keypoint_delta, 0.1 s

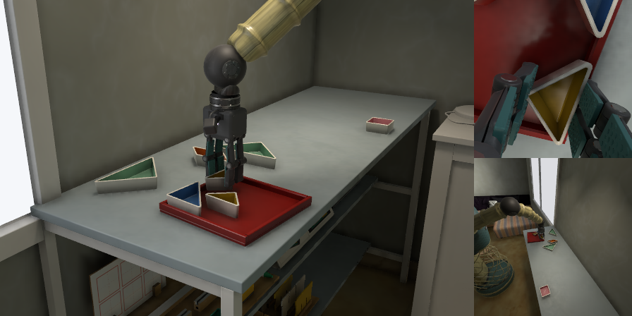R -27 396 998, -1 100 0, -77 -1 63, 41. Base. Camera 436, 0 34 94, 100 0 0

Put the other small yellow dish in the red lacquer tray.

R500501500510501492490500509 B500500500
